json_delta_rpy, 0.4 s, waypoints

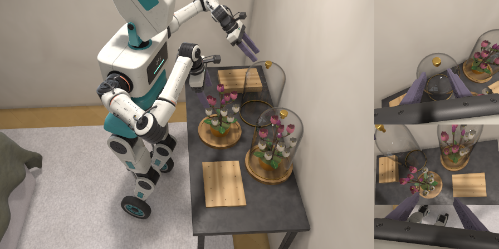R 397 -69 406, 21 25 -95, 22 -95 -21, 97. L 517 283 388, 71 3 -70, 7 -100 4, 59. Base. Camera 677 -1008 1336, -24 61 -75, 93 36 -1

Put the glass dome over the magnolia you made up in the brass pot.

{"right": {"position": {"x": -9.9, "y": -93.6, "z": 29.4}, "rotation": {"roll": 5.9, "pitch": 0.6, "yaw": -1.9}, "grip": 0.97}, "left": {"position": {"x": 28.7, "y": -5.8, "z": -5.5}, "rotation": {"roll": 2.8, "pitch": -3.9, "yaw": -0.2}, "grip": 0.44}}
